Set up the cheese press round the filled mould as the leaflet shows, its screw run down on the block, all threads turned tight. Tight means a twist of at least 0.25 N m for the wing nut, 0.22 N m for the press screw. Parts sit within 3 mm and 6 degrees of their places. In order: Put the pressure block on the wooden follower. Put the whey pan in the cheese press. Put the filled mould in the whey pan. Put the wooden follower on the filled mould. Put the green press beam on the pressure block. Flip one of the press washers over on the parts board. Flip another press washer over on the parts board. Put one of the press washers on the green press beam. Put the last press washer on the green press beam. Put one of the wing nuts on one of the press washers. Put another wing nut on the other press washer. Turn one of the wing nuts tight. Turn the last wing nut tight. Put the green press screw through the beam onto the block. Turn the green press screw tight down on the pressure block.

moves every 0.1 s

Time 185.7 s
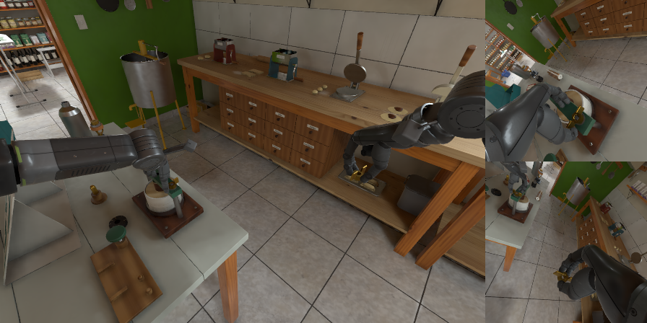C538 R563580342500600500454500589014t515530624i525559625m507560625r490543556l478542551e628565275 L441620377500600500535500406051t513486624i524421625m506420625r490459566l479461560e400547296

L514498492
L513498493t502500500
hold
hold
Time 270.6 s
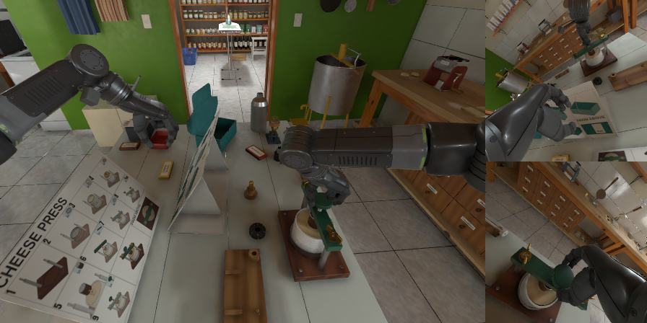C538 R555615353501600500599499514049t510515624i524579626m506578626r490543556l478542551e593545311 L445582376500600500405500470031t515476624i523430625m506430625r490460566l478460559e404548298

Rt500499500i500502500m500502500
Rt501498500i500502500m500502500
Rt501495500i500504500m500505500r500499501l500499501
R500499498t503496500i500503500r500497503l500500503
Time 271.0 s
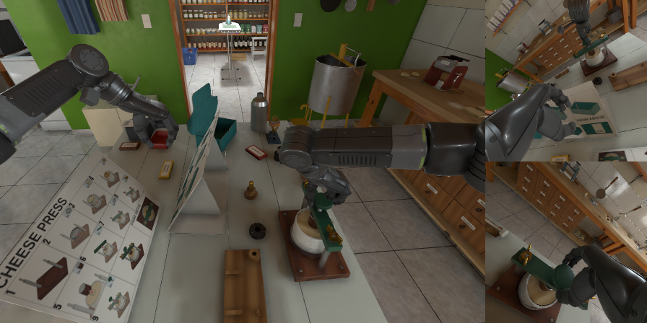C538 R555615353501600500599499514056t511511624i524582626m506582625r490542556l478541552e593546311 L445583375500600500405500470031t515476624i523430625m506430625r490460566l478460559e403548298

Rt503498500i500501500m501502500r500498506l500499503
Rm500499500l501498506
Rt502501500m500499500r500500503
Rr500500502l500500503
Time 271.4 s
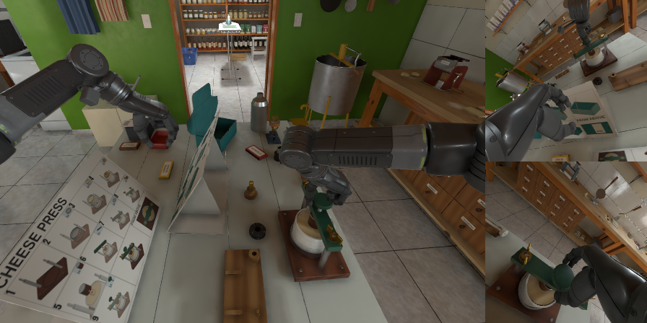C538 R555615353501600500599499514057t514511624i524583626m506583625r490540562l479539558e593546311 L445582375500600500405500470031t515476624i523430625m506430625r490460566l478460559e403548298

Rr500500502l500500502
Rr500500502
Rr500500502
Rr500500502
R500494499r500500502
R500486500500500501500e499485498
